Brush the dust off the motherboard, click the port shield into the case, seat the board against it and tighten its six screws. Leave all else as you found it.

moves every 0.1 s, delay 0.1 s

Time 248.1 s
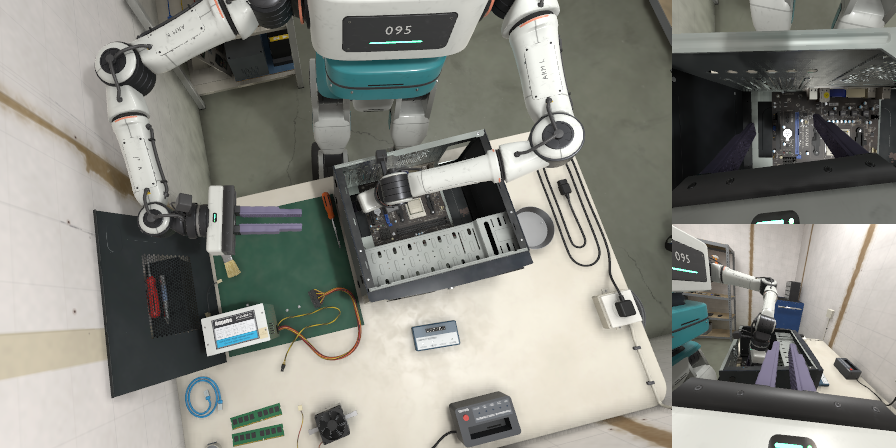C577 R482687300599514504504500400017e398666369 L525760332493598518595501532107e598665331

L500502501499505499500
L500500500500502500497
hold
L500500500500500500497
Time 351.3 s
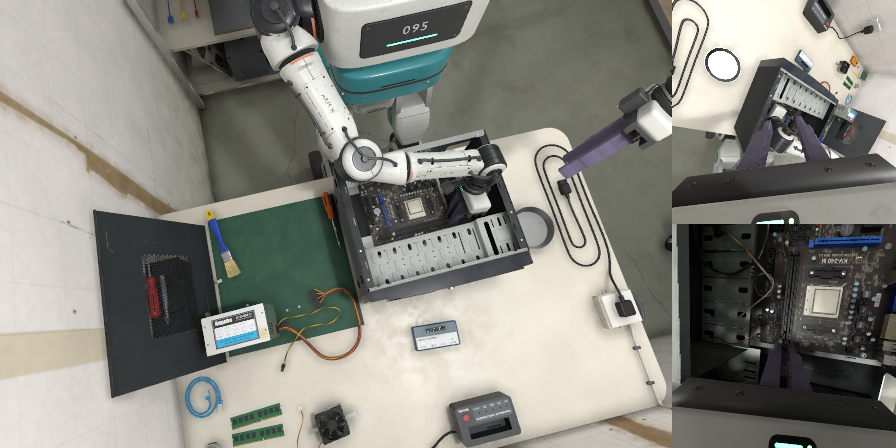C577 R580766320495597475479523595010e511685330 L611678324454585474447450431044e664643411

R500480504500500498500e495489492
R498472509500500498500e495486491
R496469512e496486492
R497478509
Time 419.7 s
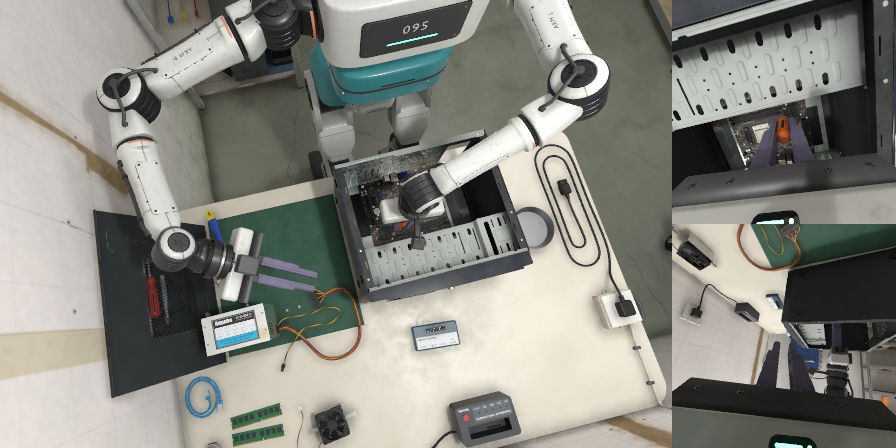C577 R488696270584553485518500598016e405660351 L540740310500600500402500482020e599643345

L500496500500495500500
hold
L500499500
hold
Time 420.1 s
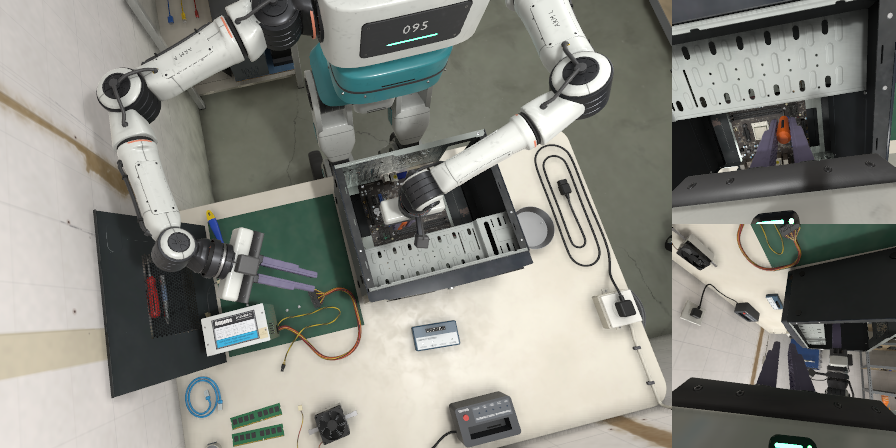C577 R488696270584553484518500598016e405660351 L540738310500600500403500476020e599642345

hold
L502481500500485500500e501483504
L507465501500471500500
L521472505500466501500
L535489510501466502500
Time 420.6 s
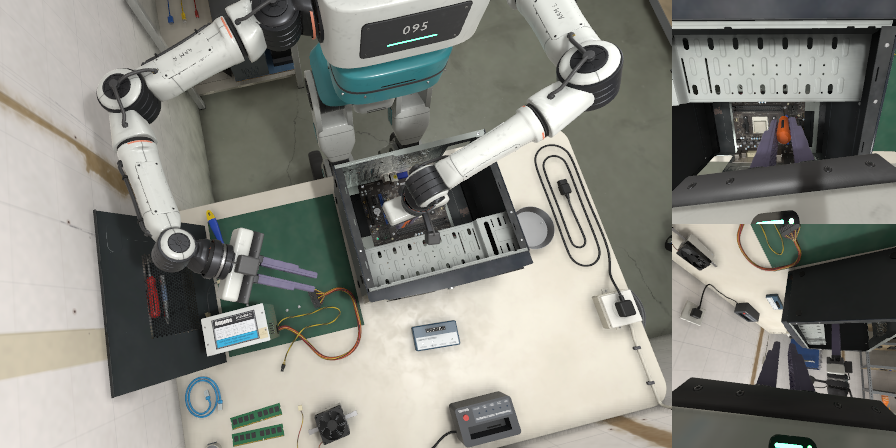C577 R488696270584553484518500598016e405660351 L542729310500600499413499450020e604633348

L543498511501466502500
L545499511501466501500
L546499511501466501500
L546500512502465502500
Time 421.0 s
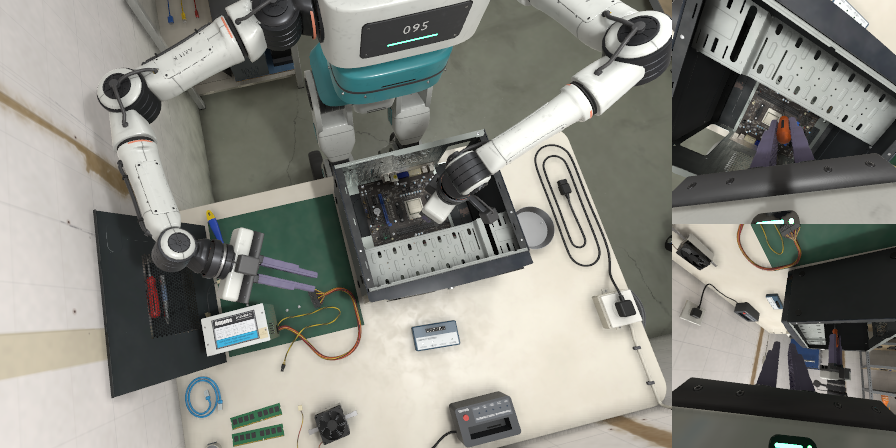C577 R488696270584553485518500598016e405660351 L561728315497600499450498413020e620628356

L543502511502465502500
L537504509501466501500
L523510505502466500500
L508515502502468500500
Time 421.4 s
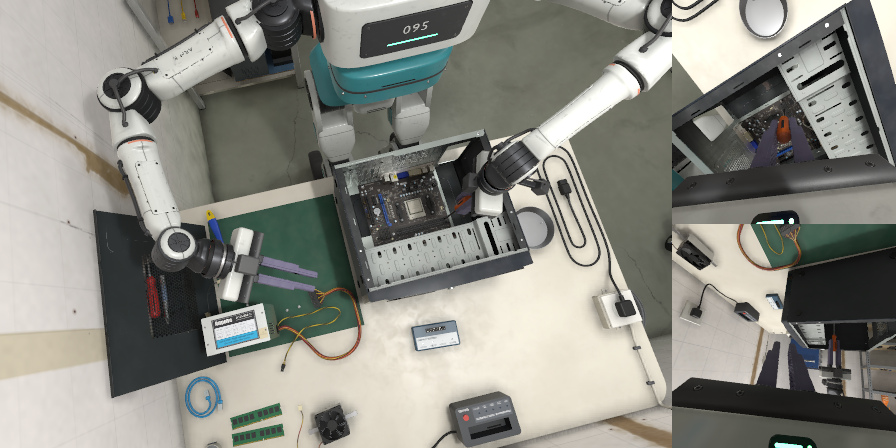C577 R488696270584553485518500598016e405660351 L578729319495600498501498400020e631626364

L500519500501481500500e493502494
L499519500500494500500
L500513500
L500505499
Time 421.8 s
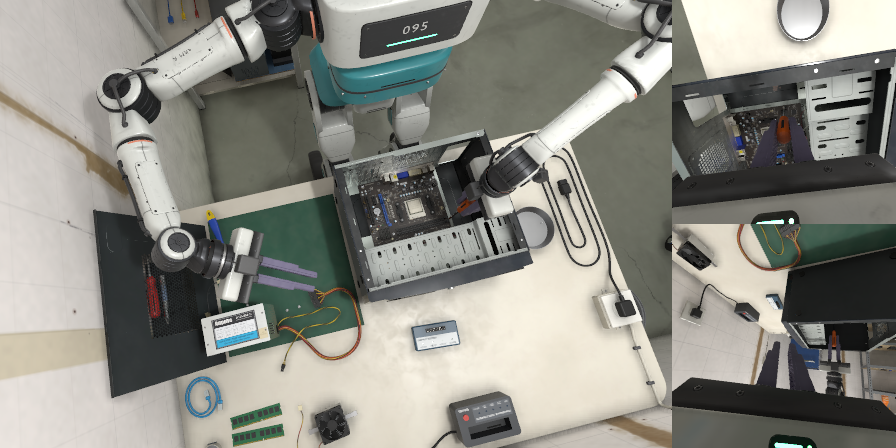C577 R488696270584553484518500598016e405660351 L579737320495600499525500403020e629628362

L500501500
hold
L500500500
hold
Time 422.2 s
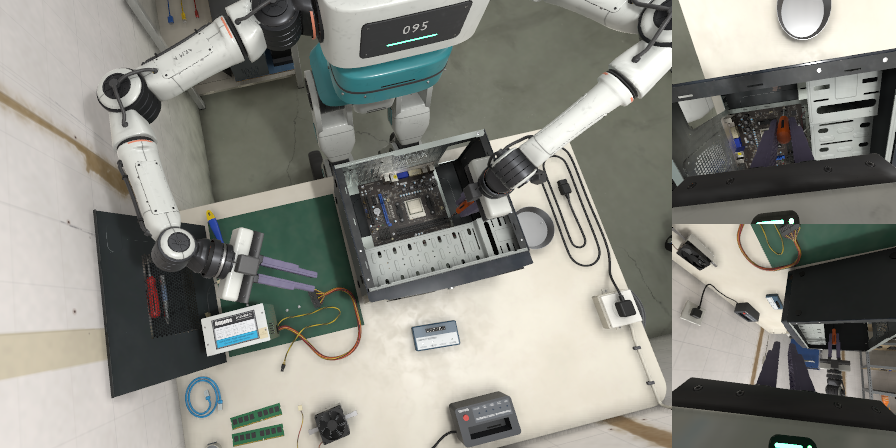C577 R488696270584553484518500598016e405660351 L579738320495600499525500403020e629628361

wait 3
L502500497
L503501495
L502502497
L500503500
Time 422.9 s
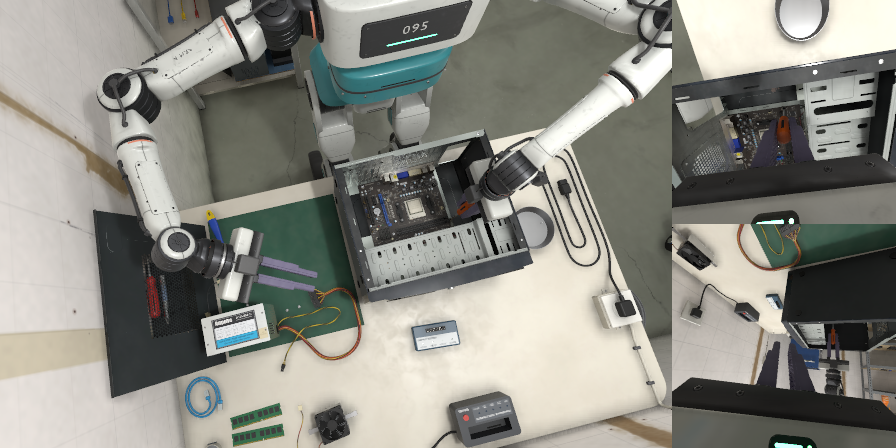C577 R488696270584553484518500598016e405660351 L580738318495600499525500403020e629629361

hold
hold
L499500501
L499500502
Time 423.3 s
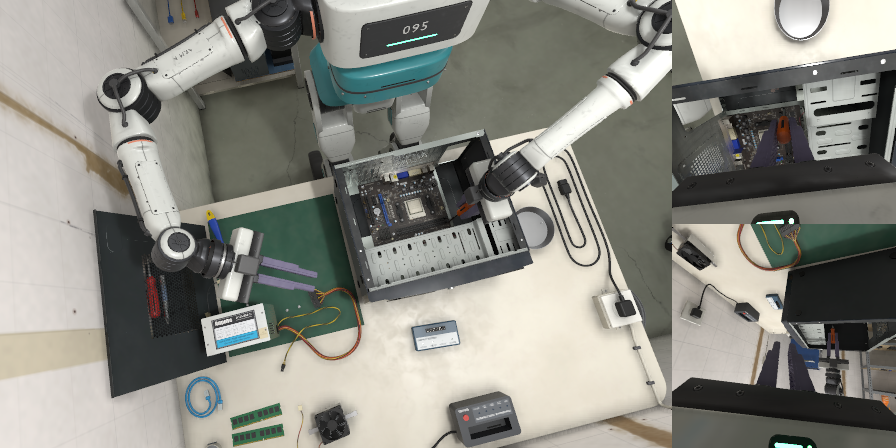C577 R488696270584553484518500598016e405660351 L580739318495600499525500403020e629629361

L499499502
hold
L500500501
L499500502
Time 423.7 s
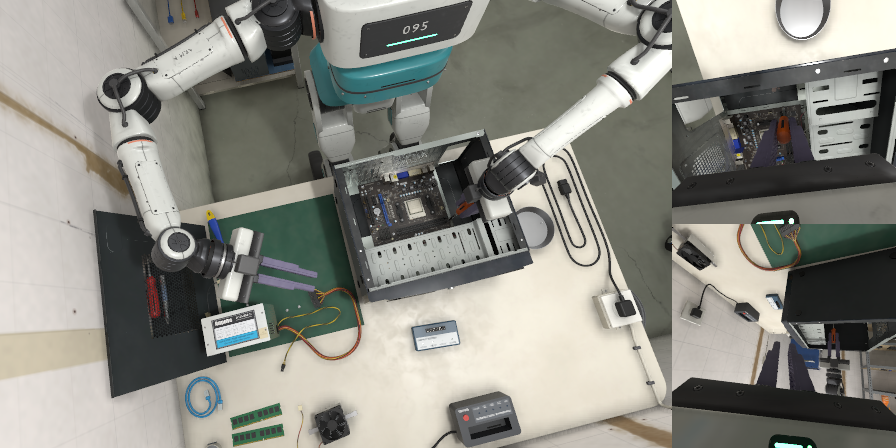C577 R488696270584553484518500598016e405660351 L579739319495600499525500403020e629629361

hold
L499500501
hold
hold
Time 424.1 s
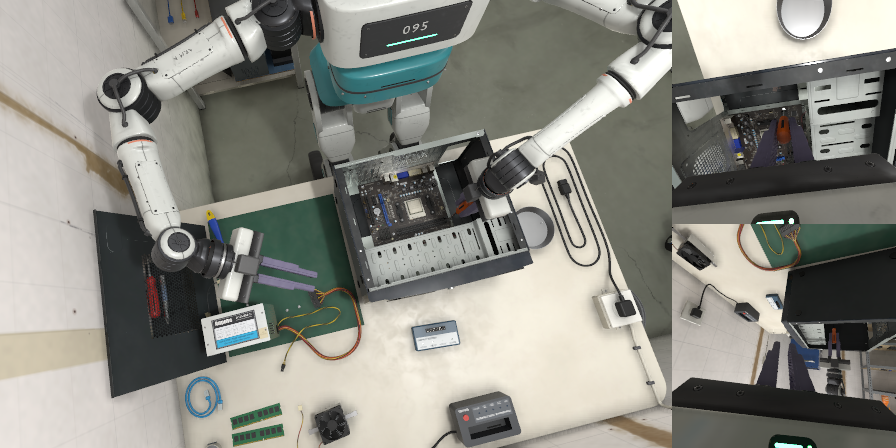C577 R488696270584553484518500598016e405660351 L579739320495600498525500403020e629628361

L500498500
L501497499
L501497499
L500498500
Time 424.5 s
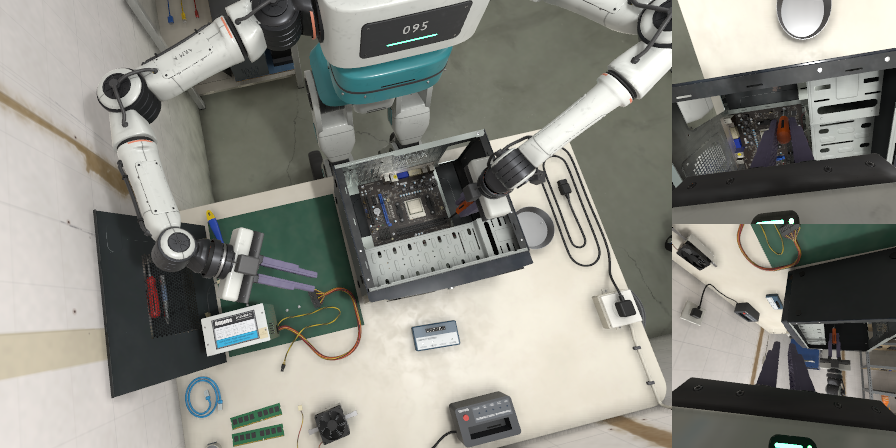C577 R488696270584553484518500598016e405660351 L579738320495600499525500403020e629628361

hold
hold
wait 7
L500501500
L500503500
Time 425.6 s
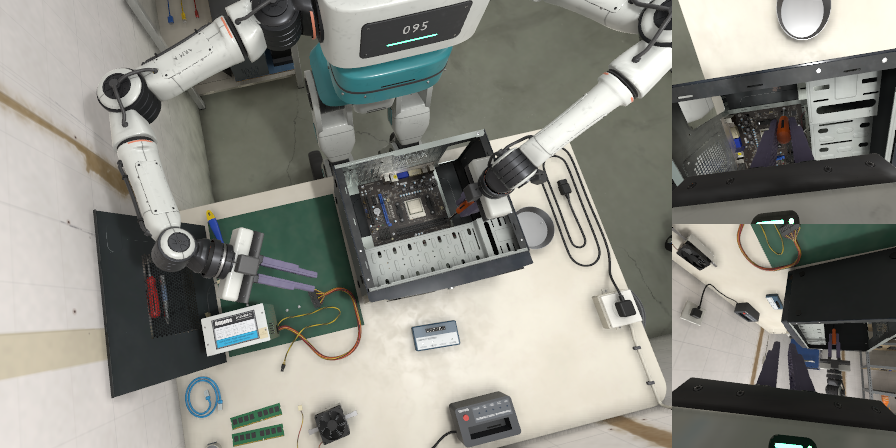C577 R488696270584553484518500598016e405660351 L579738320495600499525500403020e629628361

L500504500
L500503500
hold
hold
L500502500499524500500
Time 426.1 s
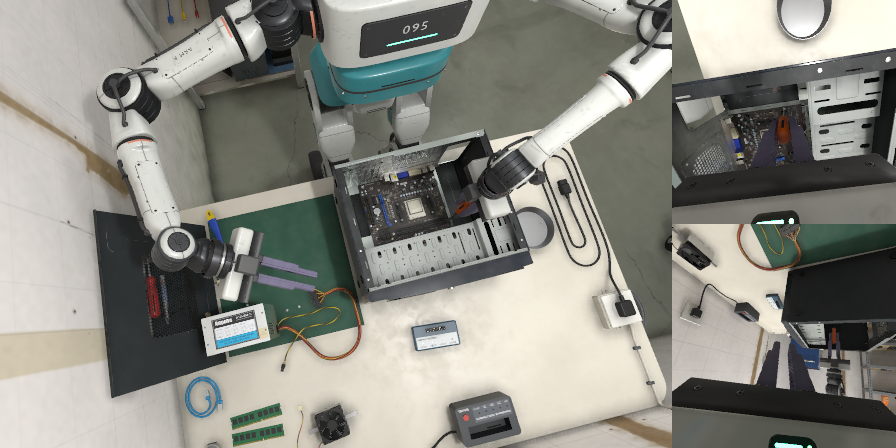C577 R488696270584553484518500598016e405660351 L579739320495600499525500403020e629629361

L500502500498548500500e513518501
L500502500497557500500
L501502500497557500500
L500502501497557500500
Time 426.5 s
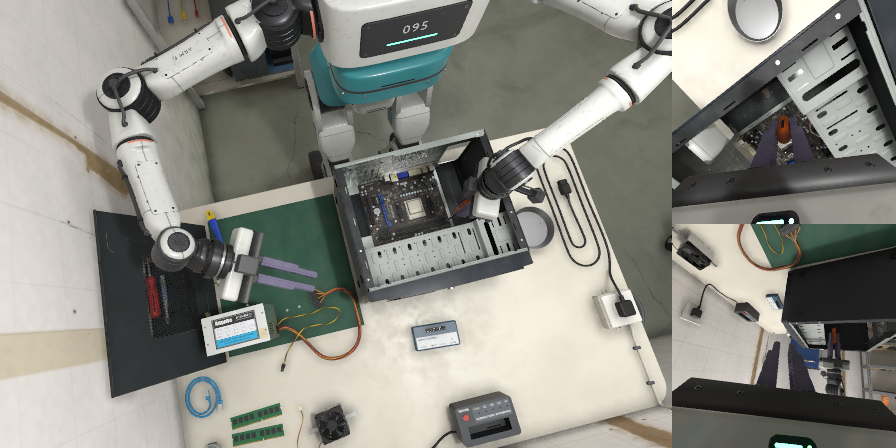C577 R488696270584553484518500598016e405659351 L579739320495600499458497409020e633635362

L500502501497557499500
L500502500497558499500
L501502500497557500500
L501502500497557500500
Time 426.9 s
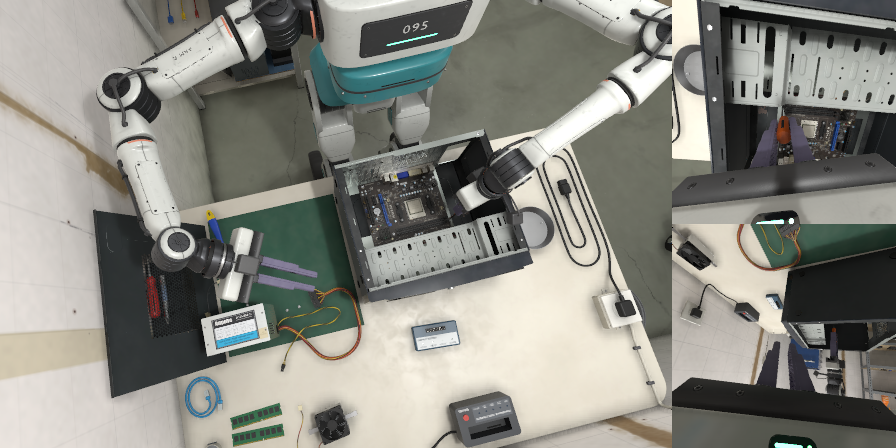C577 R488696270584553484518500598016e405659351 L579739320495600499402495483020e636638362

L501502500497557500500e503505501
L501502500497558499500
L501502500497558499500
L501502500497557499500
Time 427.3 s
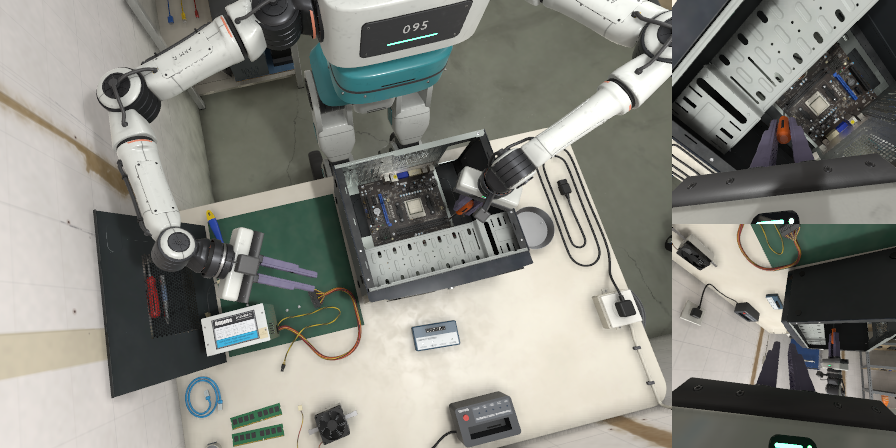C577 R488696270584553484518500598016e405659351 L579739320495600498417497555020e637641363

L501502500497557499500
L501502499497557499500e501504500
L501502499498557499500
L500502499497557499500
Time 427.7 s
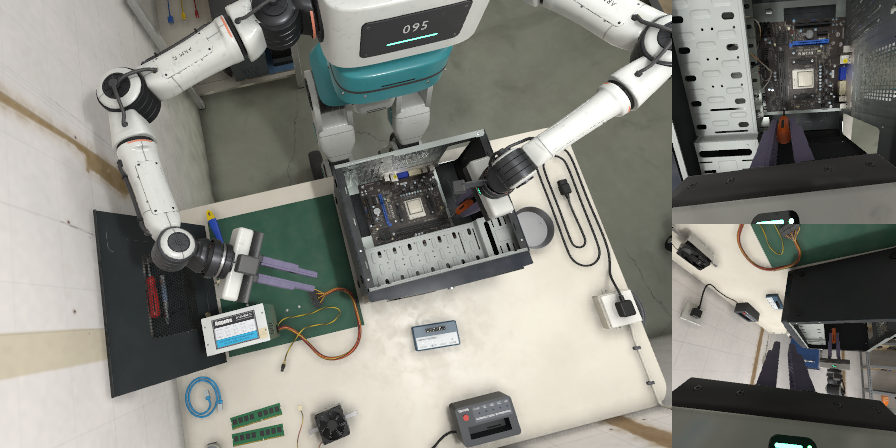C577 R488696270584553484518500598016e405659351 L579739320495600498488501599020e638643363

L500502500497558499500
L500502500497558499500e501504500
L500502500497557499500
L500502500497557499500
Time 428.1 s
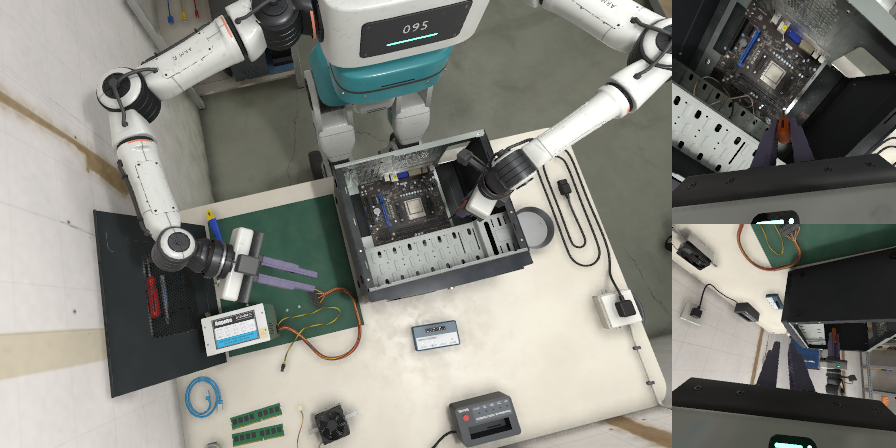C577 R488696270584553484518500598016e405660351 L579739319495600499568505574020e639645363

L500502500497557499500e502503501
L501502499497557500500
L500502499497557499500
L500502500497557499500e499501499
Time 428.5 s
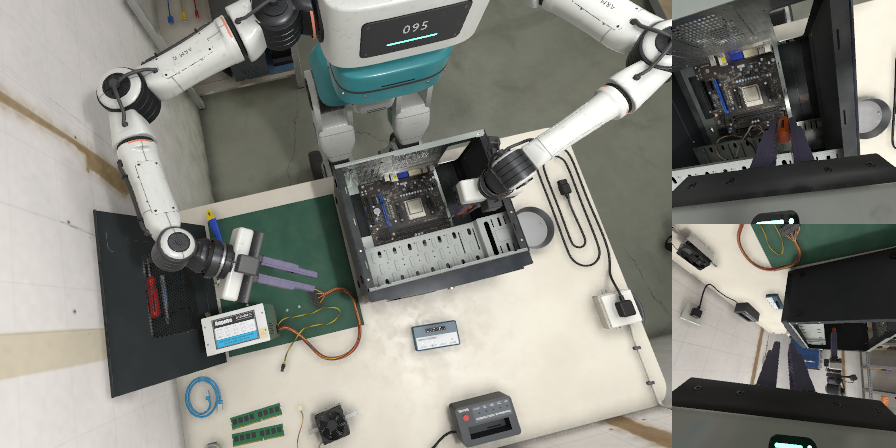C577 R488696270584553484518500598016e405660351 L579739319494600499600506497020e639647363

L500502500497554499500
L500502500498534500500
L500502500499512500500
hold
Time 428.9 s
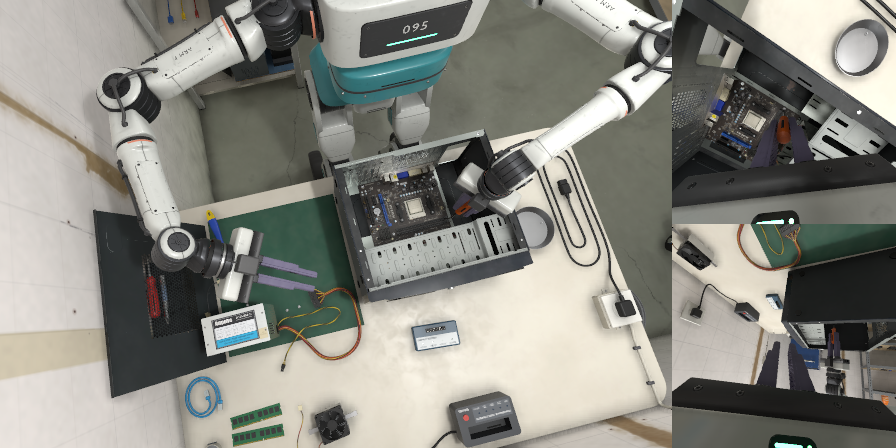C577 R488696270584553484518500598016e405660351 L579739319495600499579504439020e639647363

hold
L500499500500499500500
L500497500500494500500
L501497500501475501500
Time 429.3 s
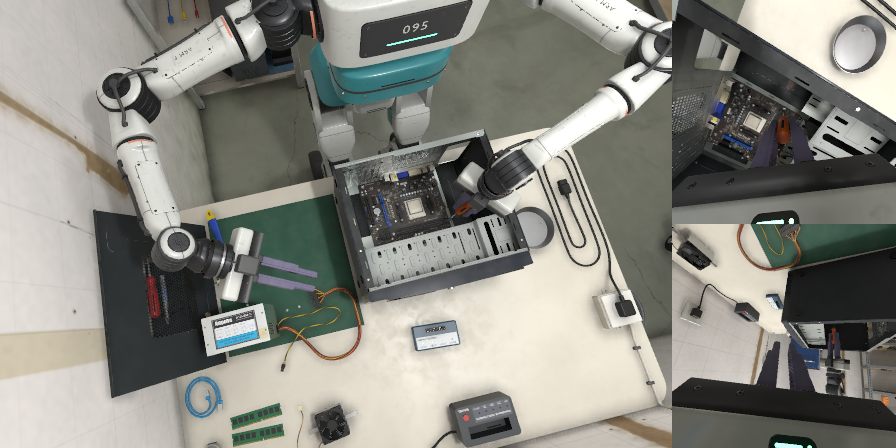C577 R488696270584553484518500598016e405660351 L579738319495600499580503440020e639647363

L501498499502454501500
L500500499503444501500e498495499
L500500500503443501500
L500500500503443501500
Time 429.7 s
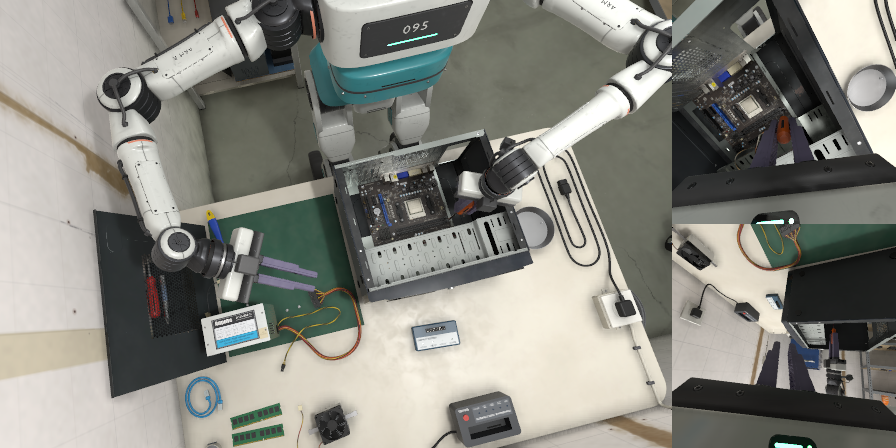C577 R488696270584553484518500598016e405659351 L579738319495600498599506516020e639645363

L501500500503442501500
L501500500503442501500e497494499
L500500501503443501500
L500499501503443501500
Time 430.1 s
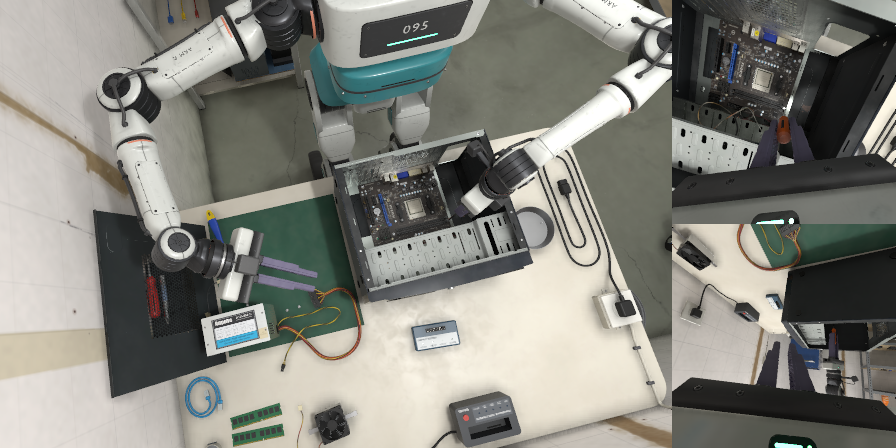C577 R488696270584553485518500598016e405660351 L579738319495600498551504586020e638643363

L500499500503443501500
L500500500503442501500e497494499
L500500501503442501500
L500500501503443501500
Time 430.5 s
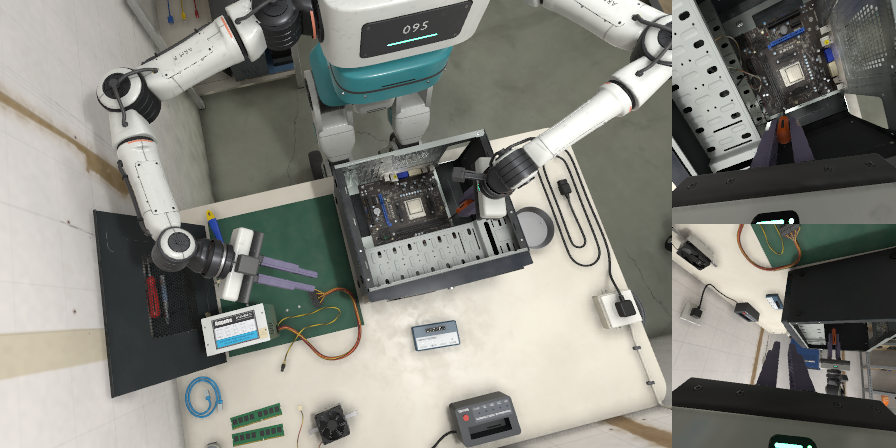C577 R488696270584553485518500598016e405660351 L579738320495600499477500597020e638641363

L500500500503443501500e497494499
L500500500503443500500
L499500500503443500500
L500500500503442501500
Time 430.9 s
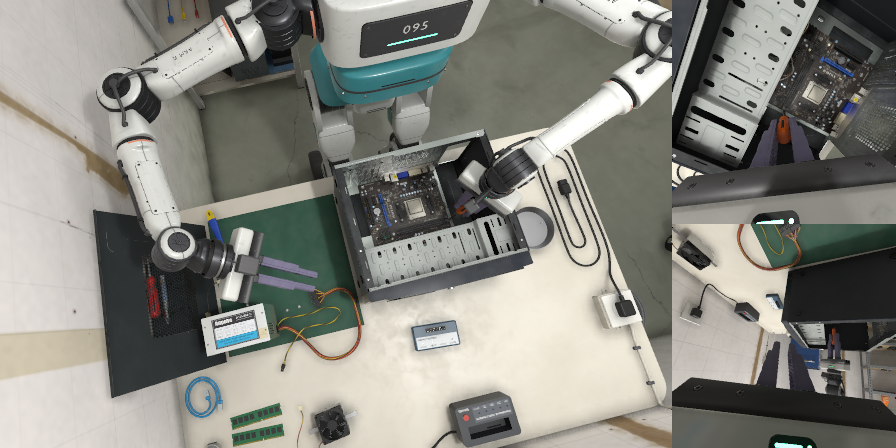C577 R488696270584553484518500598016e405659351 L579738320495600499411496545020e636639362

L500500500503442501500e497492500
L500500500503443501500
L499499500503443500500
L499499500503442500500
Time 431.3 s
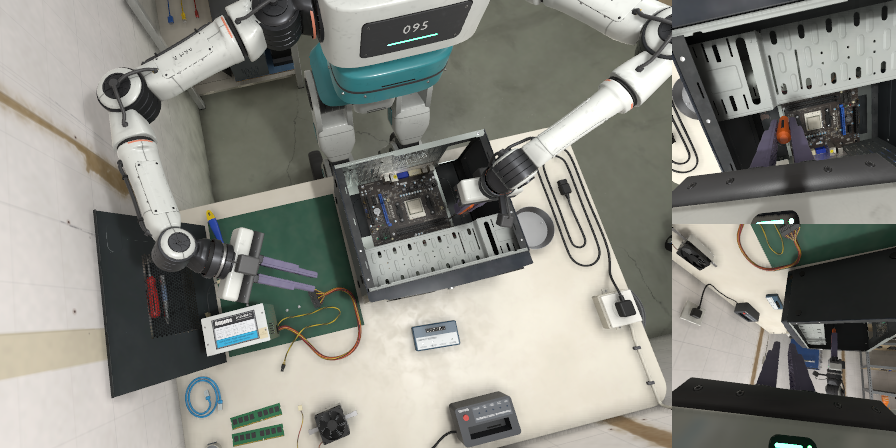C577 R488696270584553484518500598016e405660351 L579738320495600499408495460020e635636362

L500500500503442500500e494490499
L500500500503443501500
L500500500503443501500
L500500499503443501500
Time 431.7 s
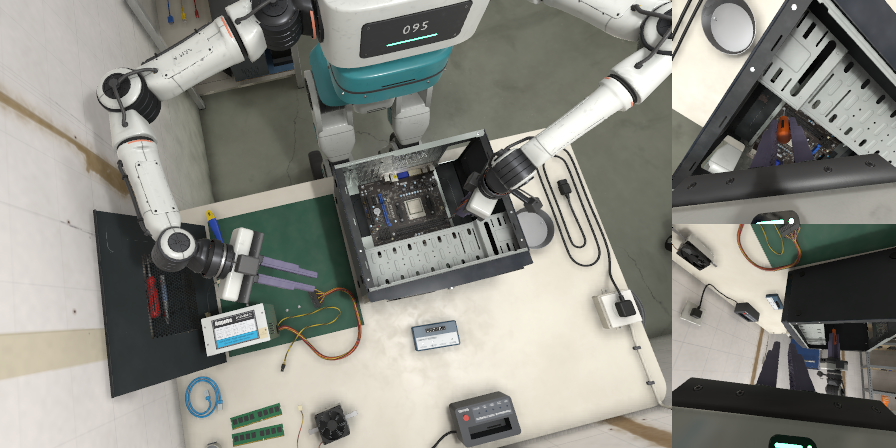C577 R488696270584553484518500598016e405660351 L579738320495600499472498404020e633633362

L500501499503446500500e491489498
L499501500502467500500
L500500500501489500500
L500500500500498500500
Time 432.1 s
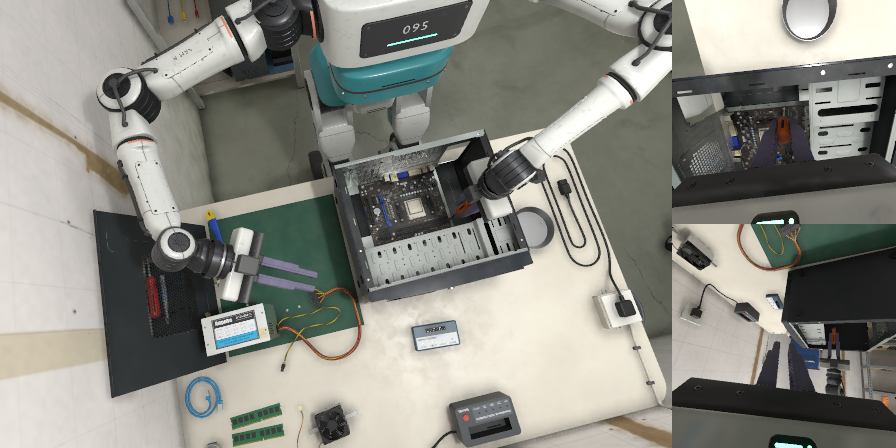C577 R488696270584553484518500598016e405660351 L579738319495600499533501406020e630630361

hold
hold
L500501501499525500500
L501503501498549500500
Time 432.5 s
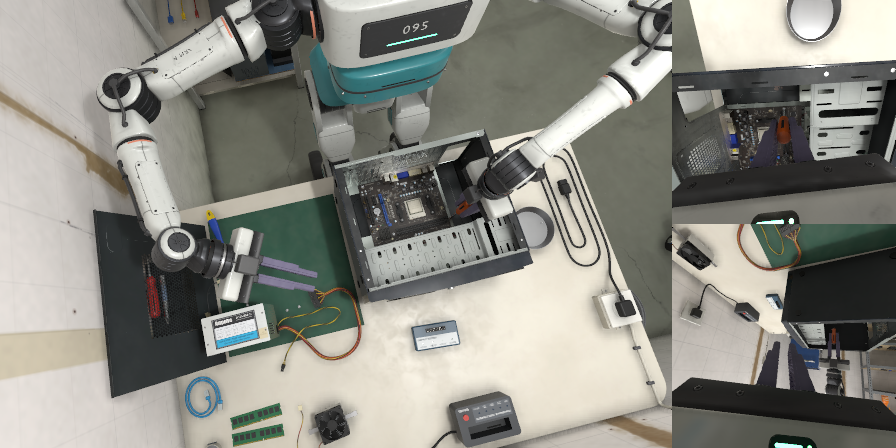C577 R488696270584553484518500598016e405660351 L579738319495600499529500404020e631631361

L501503500497557500500
L501502500496557499500
L500502500496558499500
L500502500497558499500e504506501
